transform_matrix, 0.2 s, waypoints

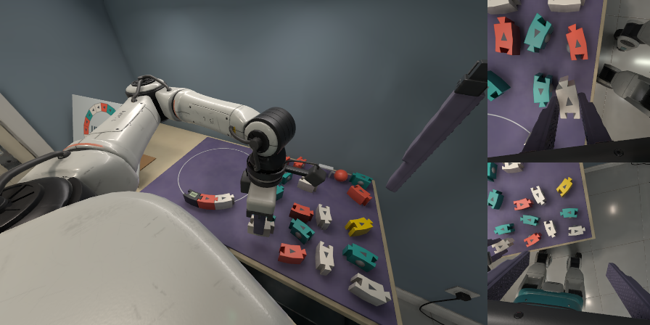R 371 -42 336, 0 0 -100, 0 -100 0, 128. L 311 189 105, 0 0 -100, -83 -56 0, 32. Base. Head 46 40. Camera 129 61 487, 53 55 -64, 72 -70 0
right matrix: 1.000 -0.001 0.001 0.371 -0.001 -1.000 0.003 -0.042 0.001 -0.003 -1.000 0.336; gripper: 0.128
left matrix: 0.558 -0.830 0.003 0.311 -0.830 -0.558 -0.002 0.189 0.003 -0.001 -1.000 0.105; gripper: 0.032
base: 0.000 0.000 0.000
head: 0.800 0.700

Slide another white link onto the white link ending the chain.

right matrix: 1.000 -0.001 0.001 0.371 -0.001 -1.000 0.002 -0.042 0.001 -0.002 -1.000 0.336
left matrix: 0.695 -0.719 0.000 0.329 -0.719 -0.695 0.001 0.222 -0.001 0.000 -1.000 0.113; gripper: 0.021
